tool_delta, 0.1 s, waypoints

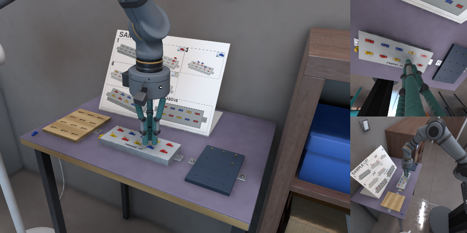R -53 392 612, 0 100 0, 82 0 57, 13. Base. Camera 441, 2 46 89, 100 -4 0

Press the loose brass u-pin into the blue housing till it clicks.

R506496503500500501487 B500500500
